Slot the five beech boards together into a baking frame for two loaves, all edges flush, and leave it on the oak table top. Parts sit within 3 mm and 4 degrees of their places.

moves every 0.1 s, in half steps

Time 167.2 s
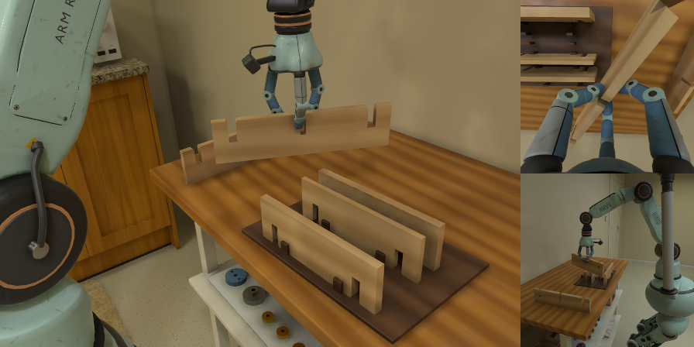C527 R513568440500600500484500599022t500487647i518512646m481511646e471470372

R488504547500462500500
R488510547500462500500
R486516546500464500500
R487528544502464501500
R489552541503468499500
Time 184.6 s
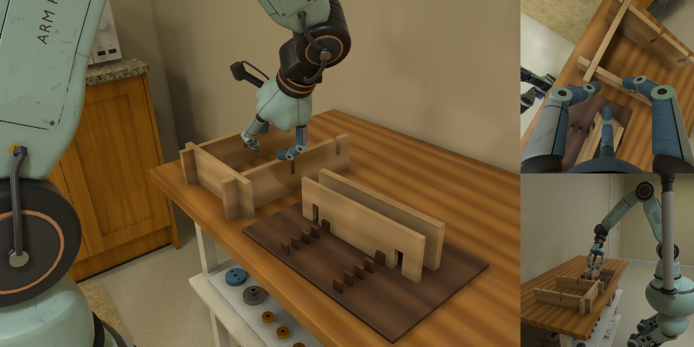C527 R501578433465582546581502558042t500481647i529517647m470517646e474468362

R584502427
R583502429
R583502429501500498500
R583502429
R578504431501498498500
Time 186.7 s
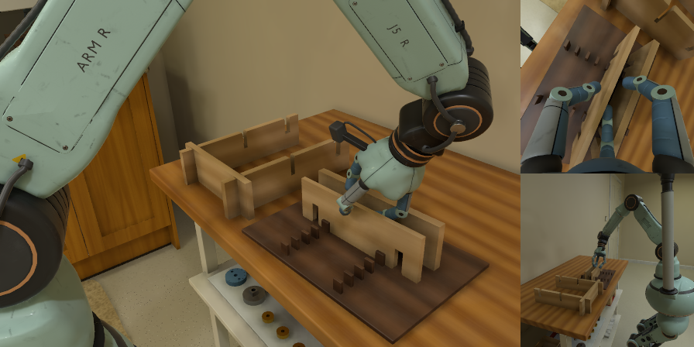C527 R534594404465581546580501560042t500481647i529517647m470517646e498482358

R498526499
R500514500
R500504500
hold
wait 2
Rt500511500i489494500m510494501
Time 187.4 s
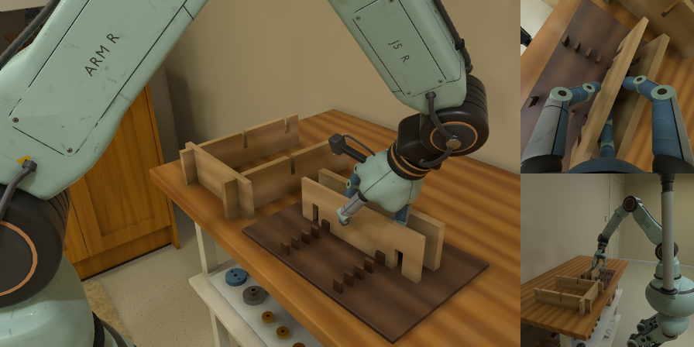C527 R534598404465581546580501559042t500481647i529517647m470517646e499483358

hold
Rm510494500
hold
Rt500504499i496497499m506495498
Rt500506498i495495498m507494497
Rt500508497i495494498m508492496
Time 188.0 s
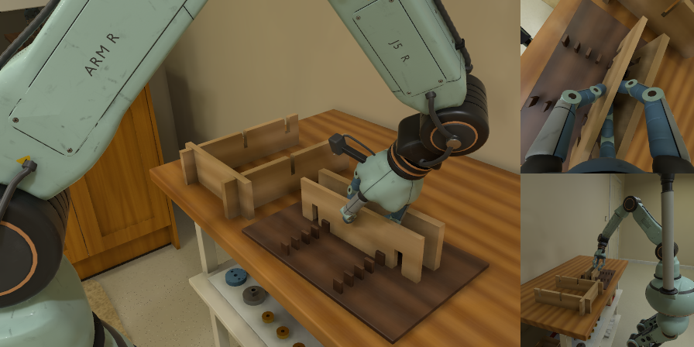C527 R534598404465581546580501559020t500490647i519512647m481512647e499483358

Rt500509496i496494498m508492496
Rt500511495i496494498m506491496
Rt500512494i497493498m505491497
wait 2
R500490500
R500474500
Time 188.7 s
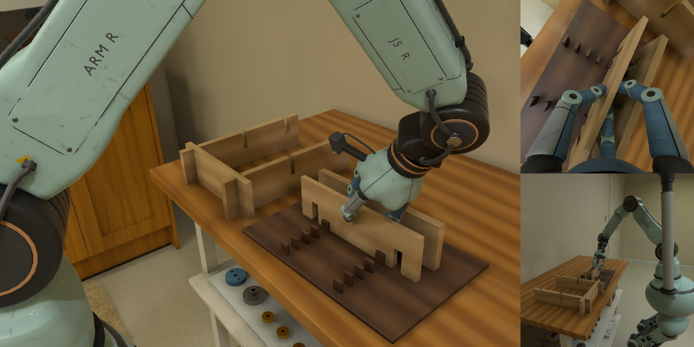C527 R534596404465581546580501560017t500491647i517511647m483511647e499483358

R500452500
R499432502
R498416506
R494414515
R481424538
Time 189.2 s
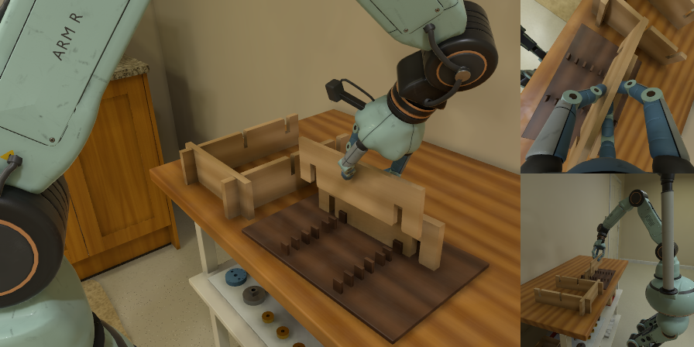C527 R532577407465581546580501559017t500491647i517511647m483511647e489475356

R468444561500502500500
R459466583
R453486593
R449498598500502500500
R449500598
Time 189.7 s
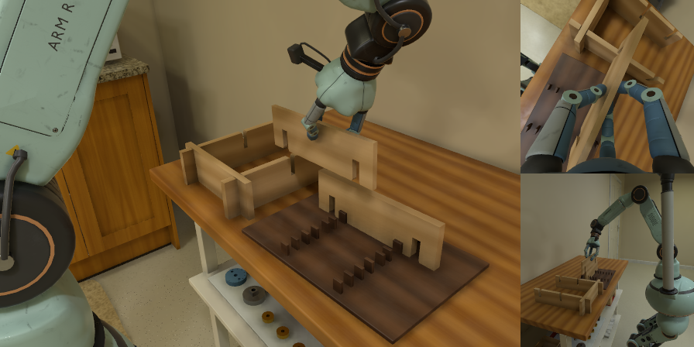C527 R520571430466582546581501558017t500491647i517511647m483511647e481472361

R450500596
R449500598502502501500
R452500597503504499500
R451500599
R449500598
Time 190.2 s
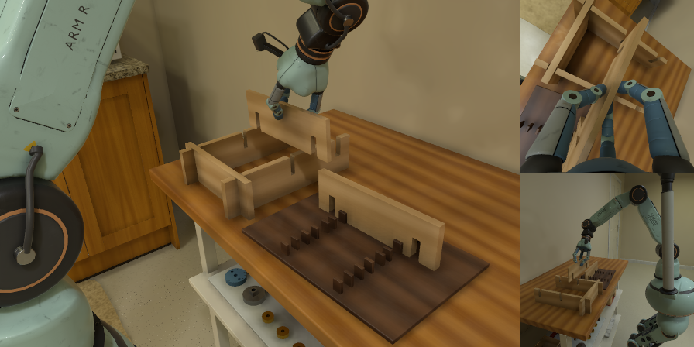C527 R507571457467582547582501557017t500491647i517511647m483511647e479473371

R453504595500502500500
R459510583
R465514568503502499500
R479516543
R490516520
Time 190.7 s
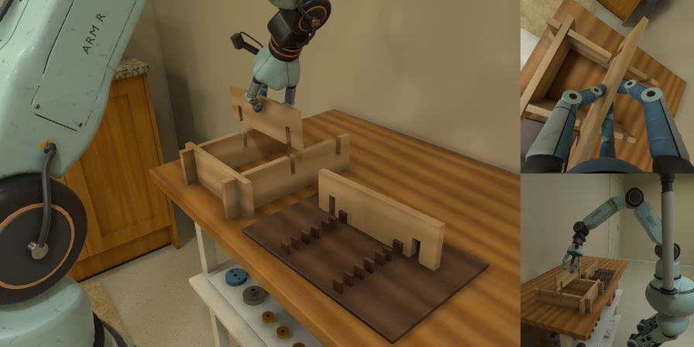C527 R498573474468582547583500556017t500491647i517511647m484511647e477478382

R498512506
R499506502
hold
hold
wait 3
R501508498499500504500
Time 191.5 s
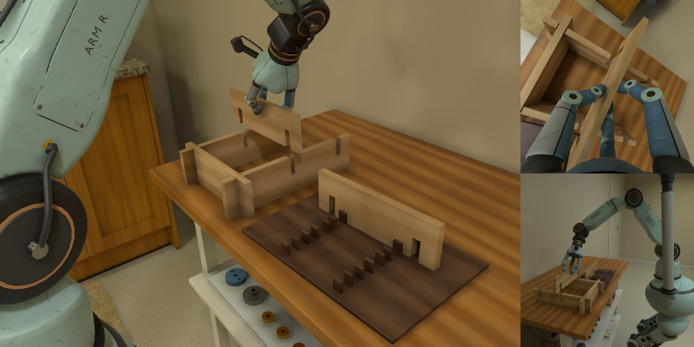C527 R498575475468582548583500556017t500491647i517511647m483511647e478479383

R501516498498498506500
R502526501498498506500
R502532501499498504500
R500538500
R500536500
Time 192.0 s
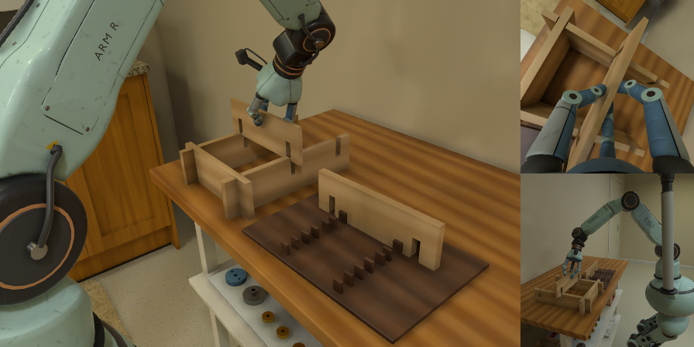C527 R498581475464581546582504557017t500491647i517511647m483511647e481483386

R501534498
R501532498
R500526500
R498524499
R498528499
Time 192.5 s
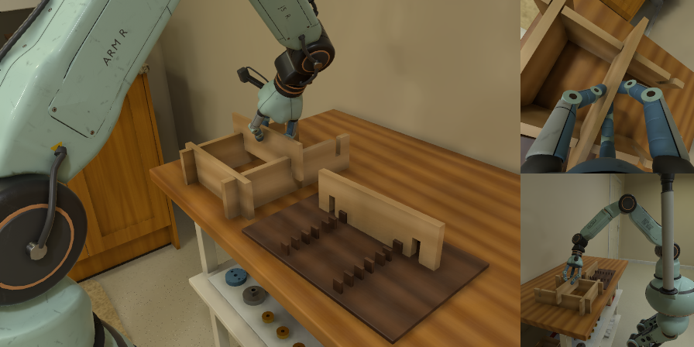C527 R498590475464581546582504557017t500491647i517511647m483511647e483486389

R500532500
R500534500
R501530498
R501522498
R500516500
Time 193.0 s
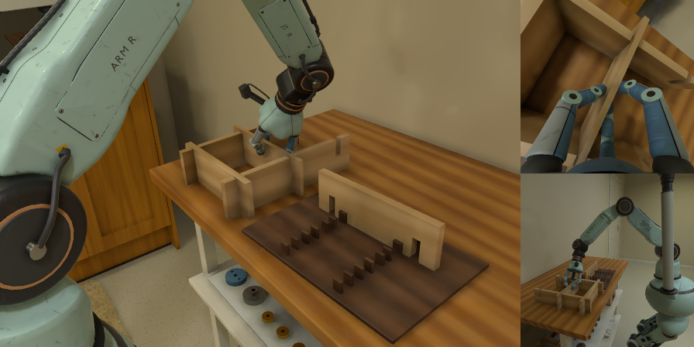C527 R498599475464581546582504557017t500491647i517511647m484511647e485490392

R500508500
hold
hold
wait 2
Rt500489498i510506499m490506499
Rt500490498i508505498m492505498
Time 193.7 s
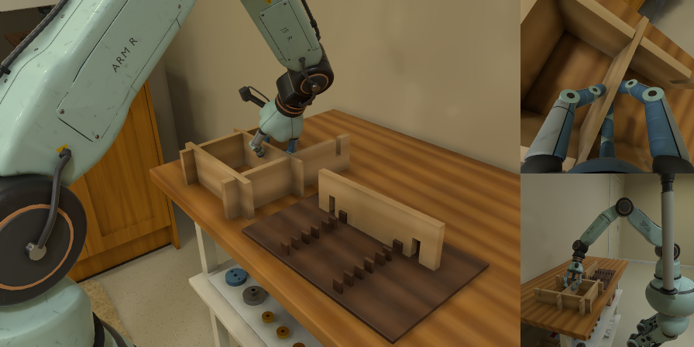C527 R498600475464581546582504557024t500487646i521513646m481512646e485491392

Rt500490498i508504498
Rt500492500i509505500m490505500
R500500500t500498501i506503501m493503501
Rt500501502i503501502m496501502
Rt500503501
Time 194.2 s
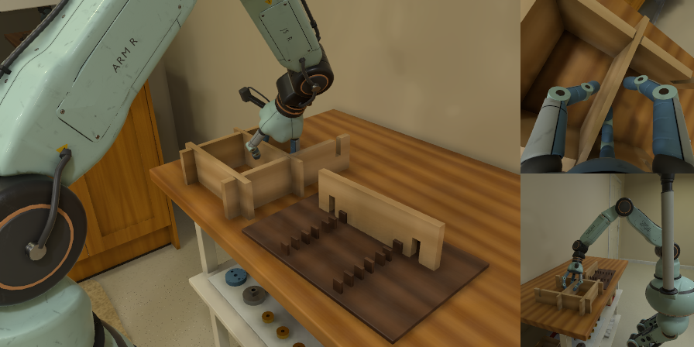C527 R498600475464581546582504557044t500479647i530517646m471518646e485491392

hold
hold
hold
R500490500
R500476500
R500456500
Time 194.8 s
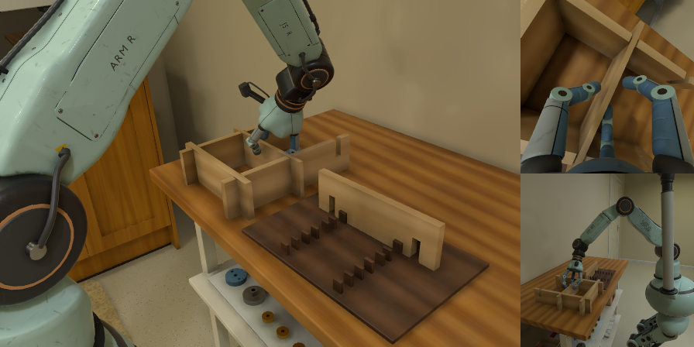C527 R498596475464581546582504557042t500481647i529517647m471517647e485490391

R501438498
R505424491
R514424482
R531442458
R547464434500498500500
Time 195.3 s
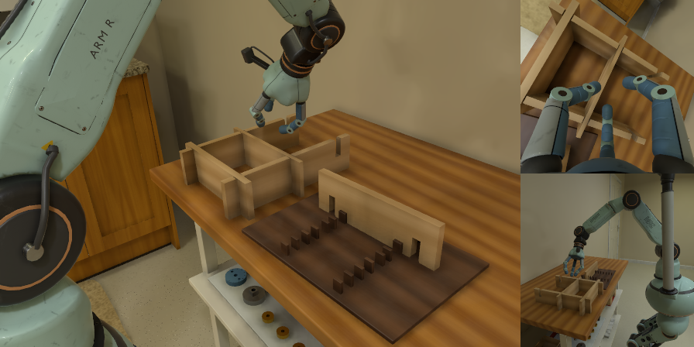C527 R502579468464581546582504557042t500481647i529517647m471517647e481481383

R557484419
R560496416
R561500414501498498500
R561500414
R558500415
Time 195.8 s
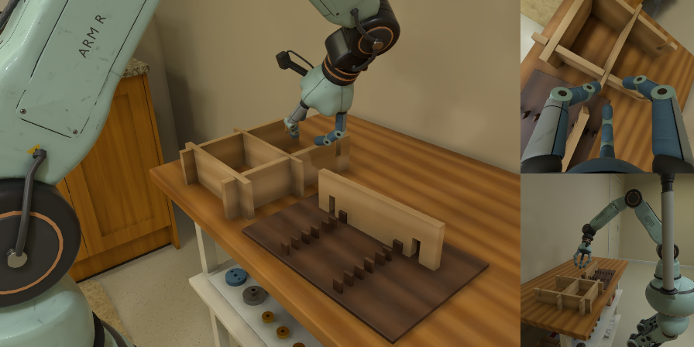C527 R519577445465581547581502558042t500481647i529517647m471517647e485478372

R561502414499500497500
R561502414499498497500
R559500413
R558502415
R557504419499498497500
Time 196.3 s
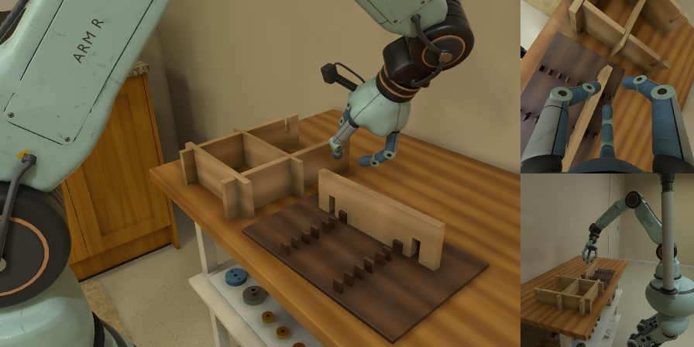C527 R535578422465582546581501559042t500481647i529517647m471517647e491478363

R551510430
R539518442
R524522466
R512522485
R503514497
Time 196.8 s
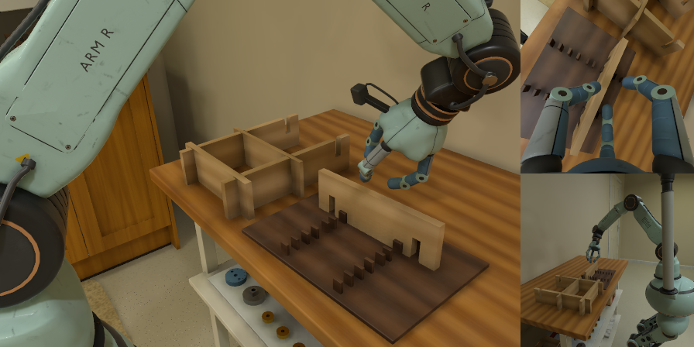C527 R543583411465582546580501560042t500481647i529517647m471517647e497481359

hold
hold
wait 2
R499510502
R499522502501500503500
R499534502
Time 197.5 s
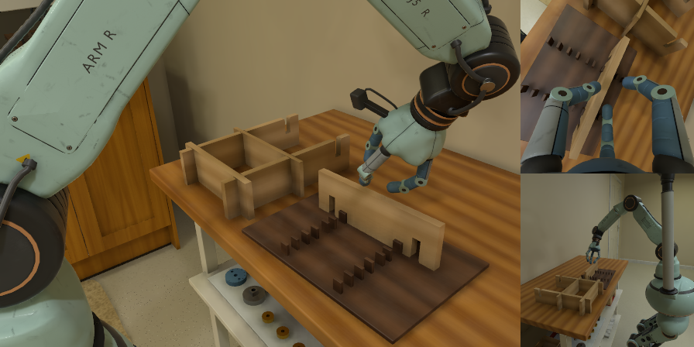C527 R542584411466582546580501559042t500481647i529517647m471517647e498483360

R502542501
R500546500
R500544500
R500534500
R500528500
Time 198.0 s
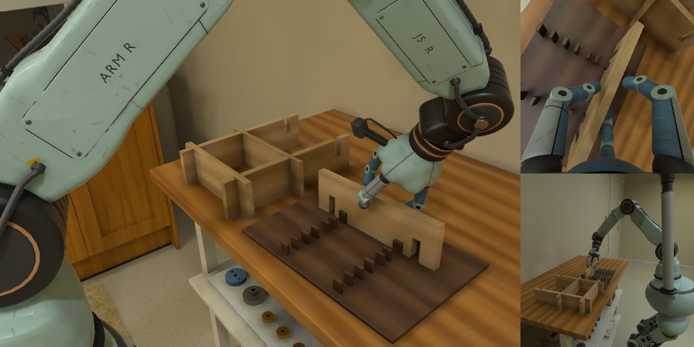C527 R542596411465581546580501560042t500481647i529517647m471517647e503488361

R500514500
hold
hold
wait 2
Rt500509500i490494500m509494500
hold
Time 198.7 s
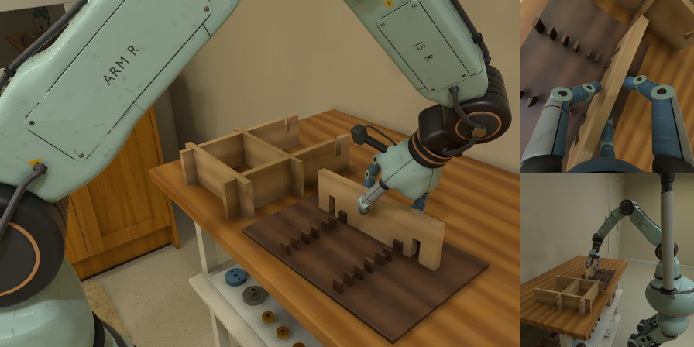C527 R543598411465581546580501559038t500483647i528516647m473516647e504489361

hold
Rt500506499i495497499m508495499
Rt500508498i494495498m510493498
Rt500511496i492493497m511491496
Rt500513495i492491496m509490495
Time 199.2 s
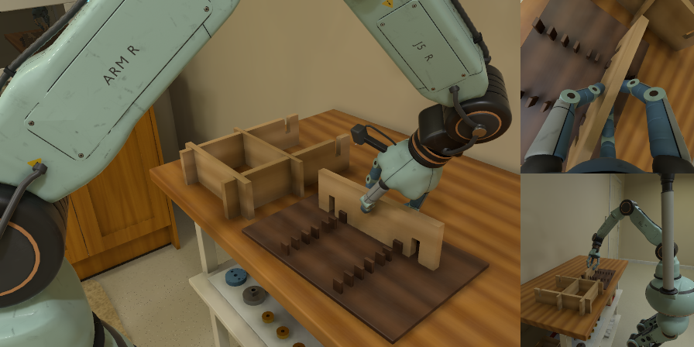C527 R543597411465581546580501559024t500488648i521513647m481513648e504489361

R500502500t500514493i492490495m507488494
Rt500516491i493489495m503488495
hold
hold
hold
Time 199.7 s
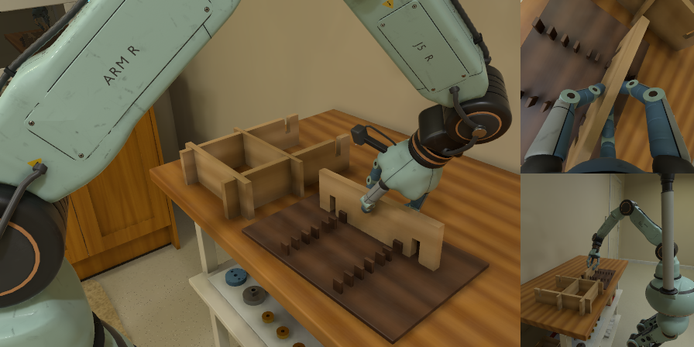C527 R543598411465581546580501560021t500489648i518513646m482513646e504489361

R500490500
R500478500
R500456500
R500436500
R499422504
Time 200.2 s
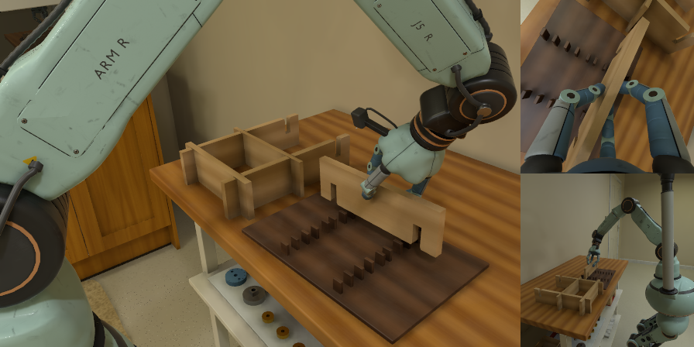C527 R543589411465581546580501559021t500488648i518513646m482512646e500485360

R498416510
R492424531
R487434555
R483458577500502500500
R479482593
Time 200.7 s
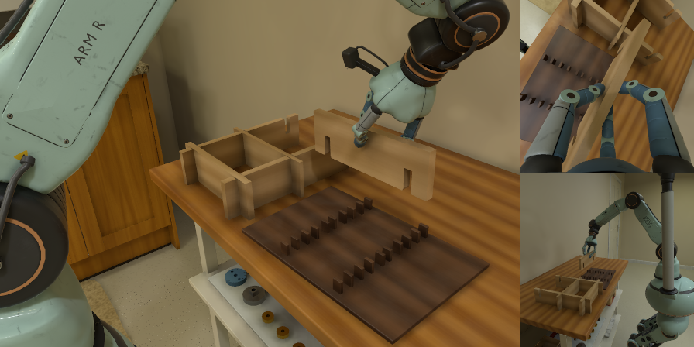C527 R540571422465582546581501559021t500488648i518513646m482512646e492479362

R476496600
R476498600503502499500
R476498600
R476500600500502500500
R476500600500502500500
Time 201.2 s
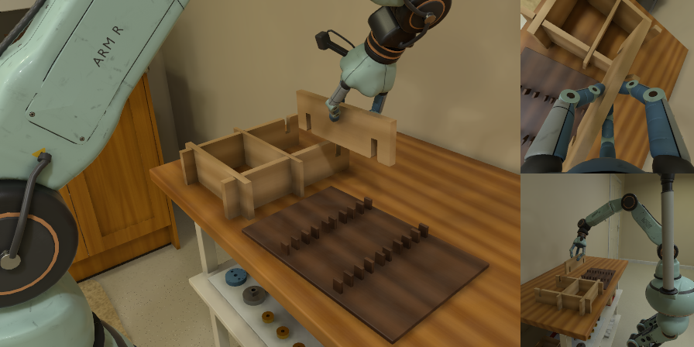C527 R533570450466582546581501558021t500488648i518513646m482512646e492483374

R476500600
R476500600503504499500
R477500598
R476500600
R478502596
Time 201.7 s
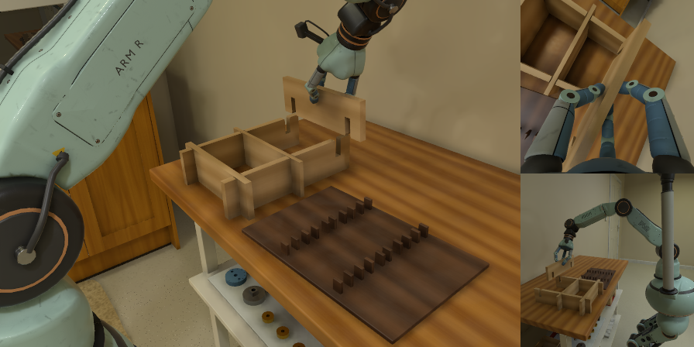C527 R527571477467582547582501557021t500488648i518513646m481512646e492492388

R480508585503502499500
R484514564
R489516539
R495514518
R500508504500502500500
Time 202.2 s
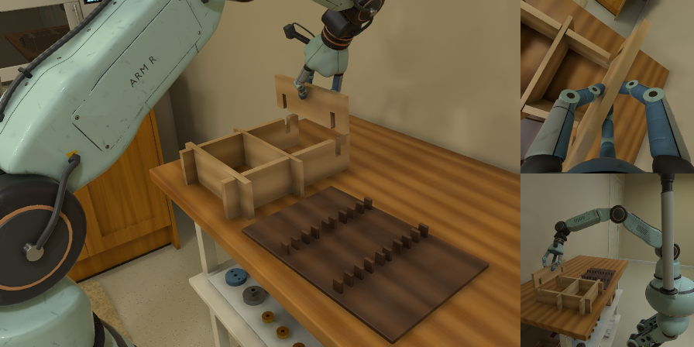C527 R523574492468582547583500556021t500488648i518513646m481512646e491501397

R501504503
hold
hold
hold
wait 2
R500506500499496502500
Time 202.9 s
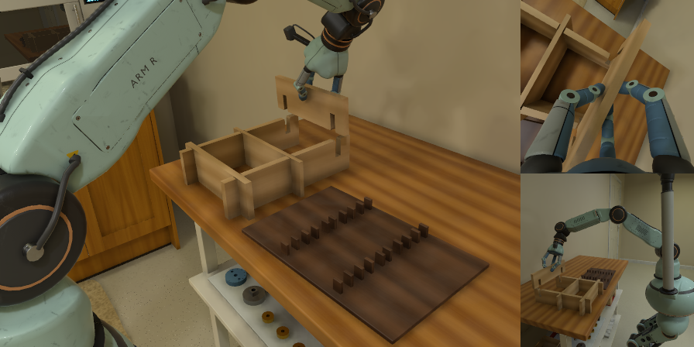C527 R523575493468582547583500556021t500488648i518513646m481512646e491501397

R500516500500492506500
R500526500500492506500
R502532501498494506500
R500536500499496504500
R500538500
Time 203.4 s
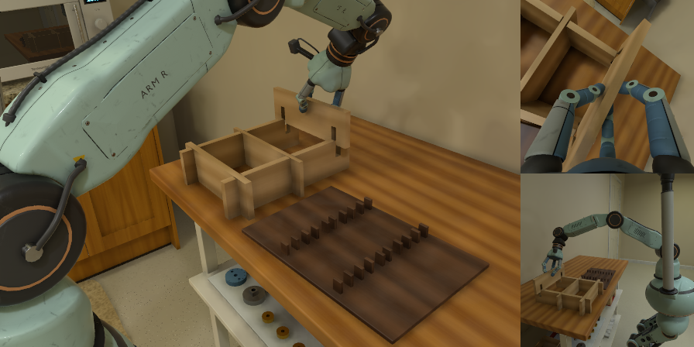C527 R523583493461581545580505560021t500488648i518513646m481512646e494508400

R500534500
R500532500
R498528499
R500524500
R500528500
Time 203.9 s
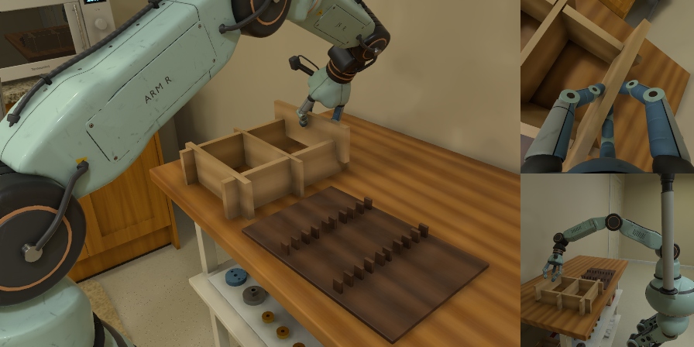C527 R523591493461581545580505560021t500488648i518513646m482512646e496512401

R500532500
R500534500
R500530500
R499524497
R499516497
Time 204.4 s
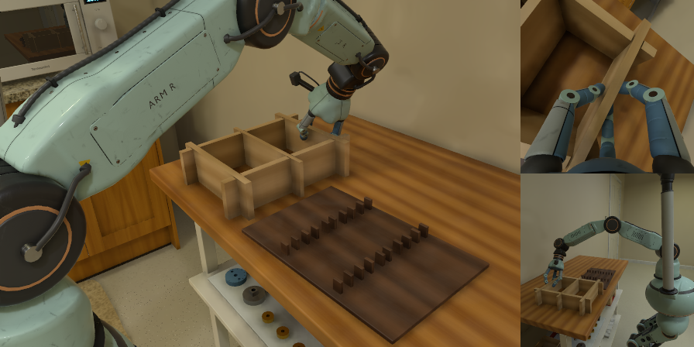C527 R523599493461581545580504560021t500488648i518513646m481512646e497515403

R500508500
hold
hold
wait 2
Rt500488499i510506500m490506500
Rt500490497i509505498m491505498
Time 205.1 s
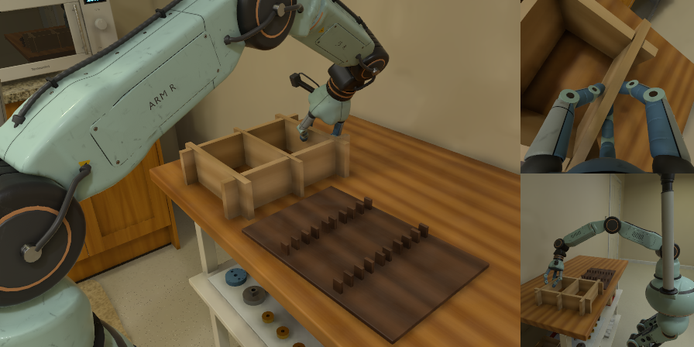C527 R523600493462581545580504560023t500487647i519513646m481512646e497516403

Rt500490497
Rt500494500i509505500m491505500
Rt500500502i505501502m496502502
R500500500t500503502i502499502m498500502
Rt500504501
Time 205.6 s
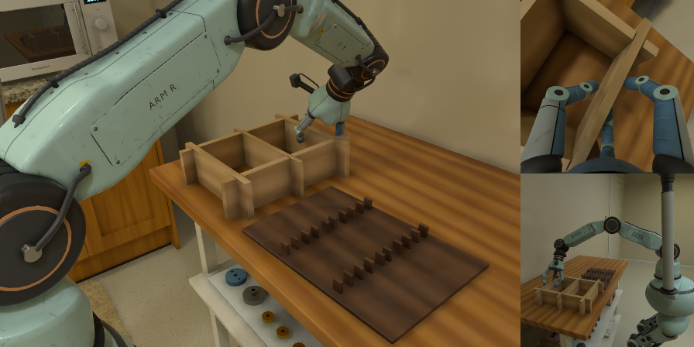C527 R523600493462581545580504560046t500478647i530519646m470518646e497516403

hold
hold
hold
R500490500t500487500i499499500m501499500
R500476500t500482500i503501500m497501500
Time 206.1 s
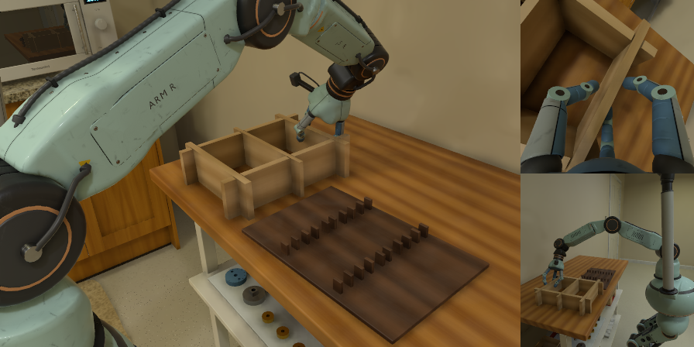C527 R523599493462581545580504560044t500478647i529517647m471517646e497516403

R500456500
R500438500
R497424497i502501500
R495416492
R489418479
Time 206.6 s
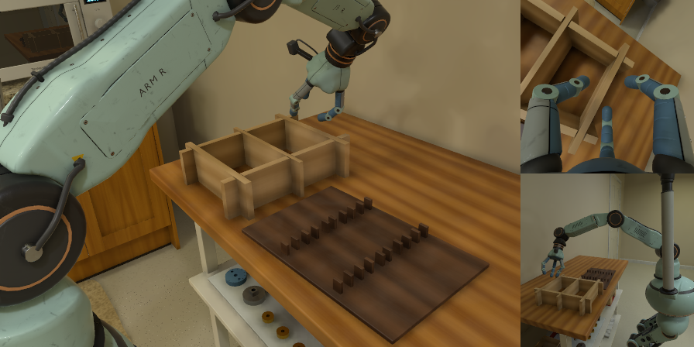C527 R522580492462581545580504560059t500462647i532519647m468518646e494507400

R481420465
R474430451
R469440441
R467448440
R471458448
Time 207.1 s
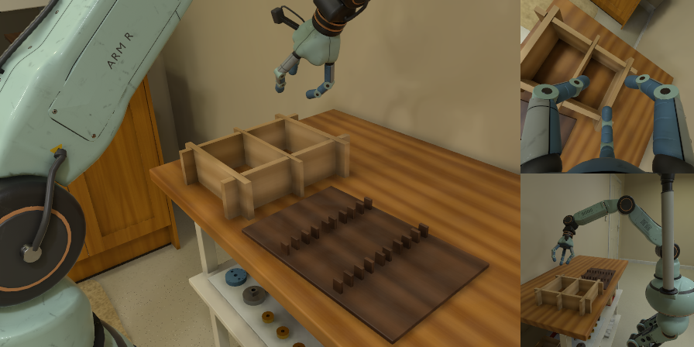C527 R515564479462581545580504560059t500462647i533519647m468518646e487487387

R480472462
R488484476
R494494489
hold
hold
hold
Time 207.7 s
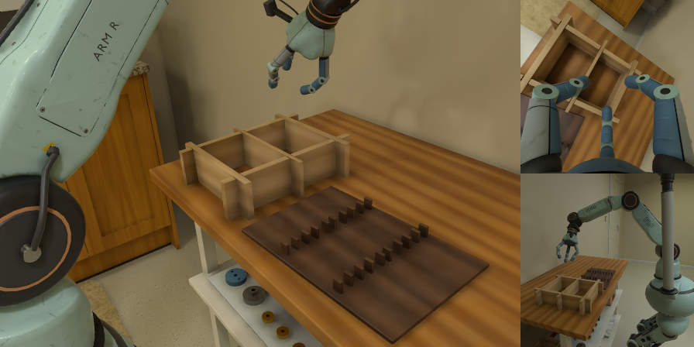C527 R512560473462581545580504560059t500462647i533519647m468518646e483482382

hold
R503502499500494496500
R503502497499486491500
R505502498501478487500
R506504496500472483500
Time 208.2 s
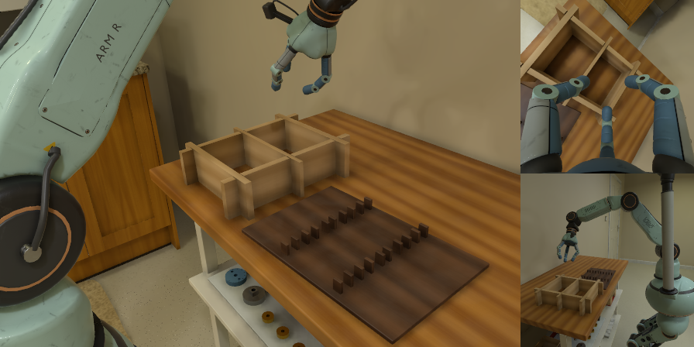C527 R513561472462583540572499570059t500462647i533519647m468518646e484483383

R507506494499468480500
R507506494499468480500
R506506496499468480500
R506504496499468480500
R507504494499468480500
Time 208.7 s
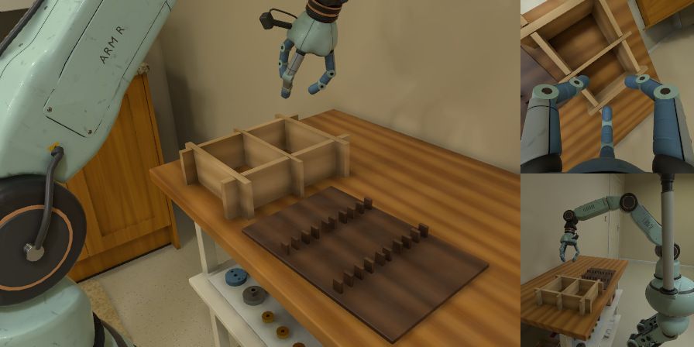C527 R515562470468590529546488588059t500462647i533519647m468518646e483484386

R507504494499468480500
R507506494499468480500
R507506494499468480500
R507506494499470480500
R505506493499468480500
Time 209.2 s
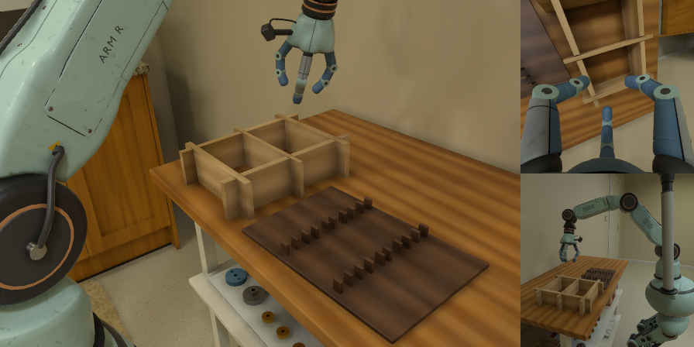C527 R517564468478595521516483597059t500462647i533519647m468518646e482484387

R505506493499468480500
R505504493499468480500
R507504492499468480500
R507506494499468480500
R505508493499468480500
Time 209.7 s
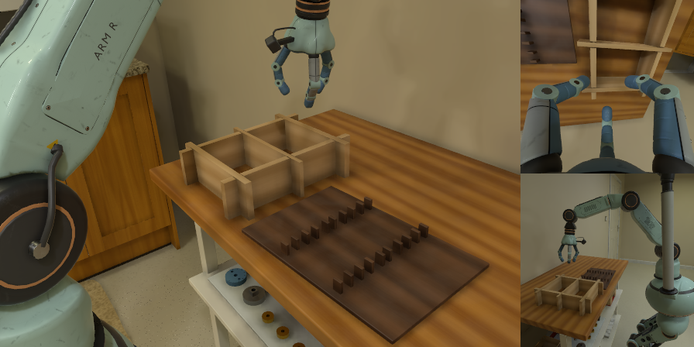C527 R519566466490598515483484597059t500462647i533519647m468518646e479483387

R505508493499468480500
R507512494498468482500
R508518495496468483500
R510528497493468484500
R509538499492470488500
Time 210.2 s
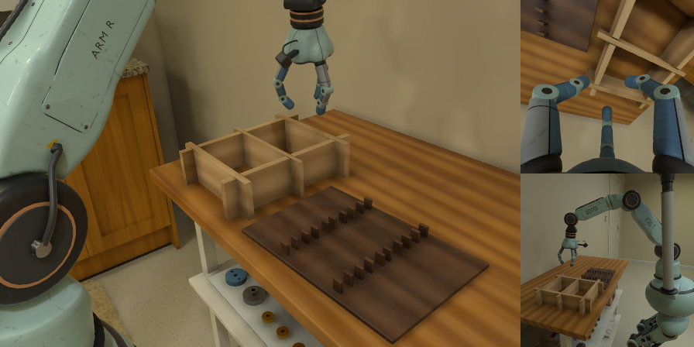C527 R522571465502599510452492588059t500462647i533519647m468518646e478482388

R510552502487474495500
R509560505485482501500
R506550507488492504500
R503532503492498503500
R502514501
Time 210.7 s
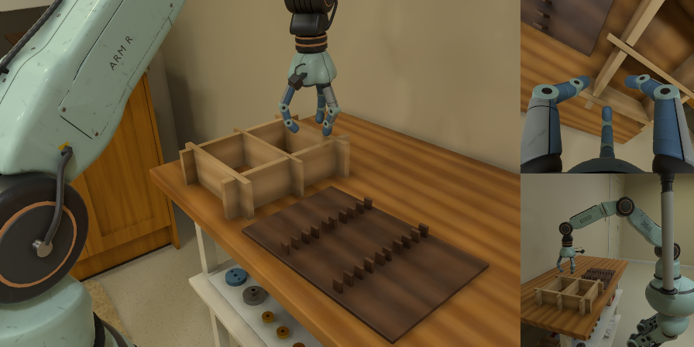C527 R523583466500600501443500582059t500462647i533519647m468518646e481490395

hold
hold
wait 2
Rt500517500i497498500m503499500
hold
Rt500515499
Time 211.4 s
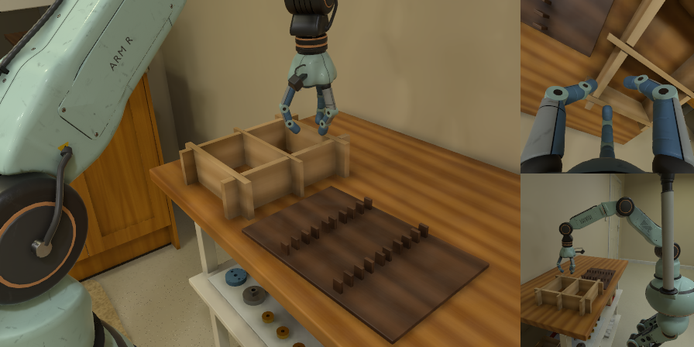C527 R523583466500600501443500582046t500477647i530517647m470518646e481491396

hold
Rt500502500
hold
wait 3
R500510500497500501500
R500520500497502501500
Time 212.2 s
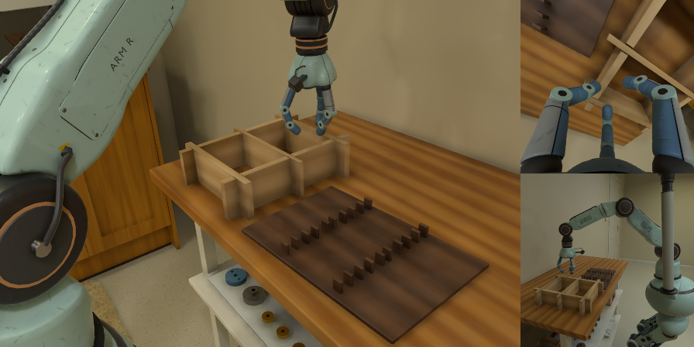C527 R523584466500600499443500582043t500481647i530517647m470517646e482491396

R501534498
R499542497499502502500
R499546497
R500544500
R500532500
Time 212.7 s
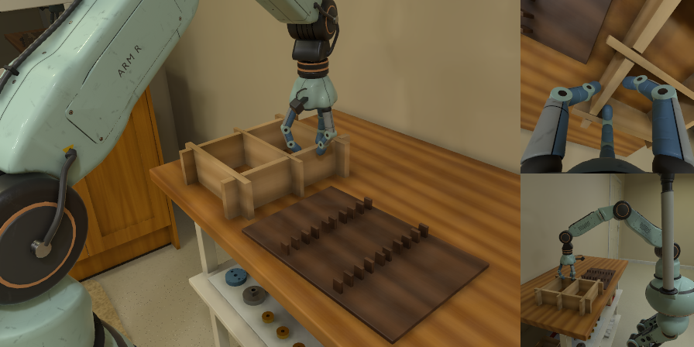C527 R523594465499600499444500583043t500481647i530517647m470517646e484495399

R498524499
R500514500
hold
hold
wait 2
Rt500510500i490494500m510494500
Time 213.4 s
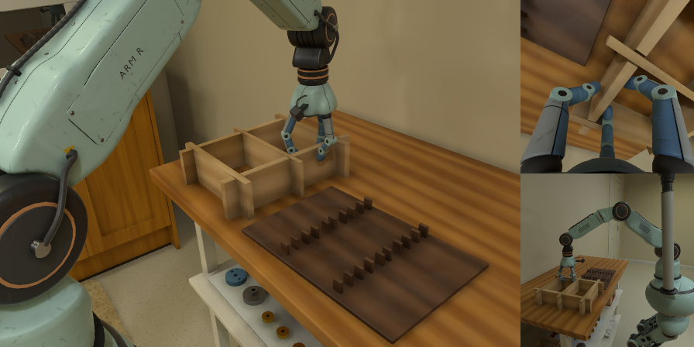C527 R523598465499600499444500583043t500481647i530517647m470517646e484497399

hold
Rm508495500
Rt500506499i493496499m506496500
Rt500508497i492494498m507494499
Rt500510495i491492497m509492498
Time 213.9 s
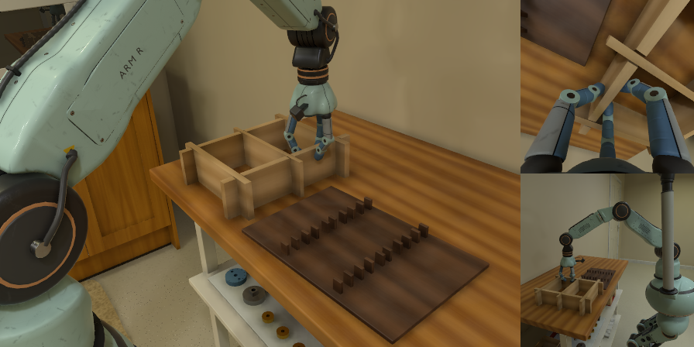C527 R523598465499600499444500583026t500487648i521514647m479514647e484497399

Rt500512494i492491497m509490497
Rt500514492i493489496m508489495
Rt500516491i495488495m506488494
hold
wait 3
R501498503
